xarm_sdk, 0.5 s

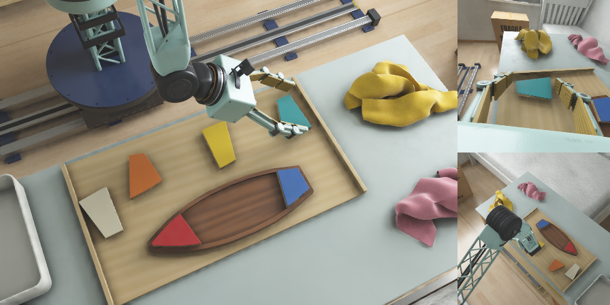R 815 296 841, 23 79 -57, 96 -28 0, 119. Camera 1269 -149 1804, -38 23 -89, 45 89 4
arm.set_servo_cartesian([814.8, 296.2, 840.6, 179.9, -55.2, 73.5])
arm.set_gripper_position(576)

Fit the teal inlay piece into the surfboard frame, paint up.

arm.set_servo_cartesian([814.9, 295.9, 840.9, 179.9, -55.2, 73.5])
arm.set_gripper_position(431)
